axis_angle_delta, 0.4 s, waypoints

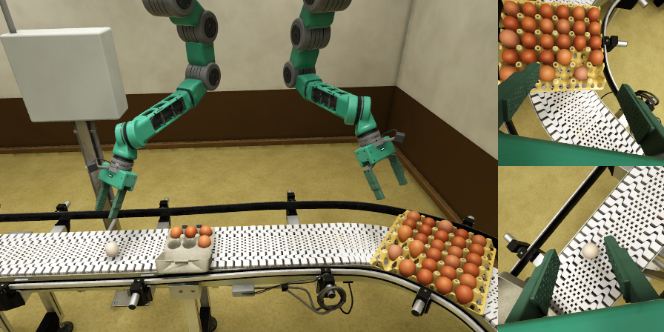R 314 -446 167, 46 -36 -81, -61 -79 0, 58. L 328 387 228, 49 36 -79, 59 -81 0, 104. Base. Camera 1115 -31 775, -86 1 -50, 3 100 -3

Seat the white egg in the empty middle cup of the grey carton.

right position: 0.3 -0.4 -7.3
left position: 0.0 -0.1 -6.0; rotation: -0.65 0.76 -0.03 0.1
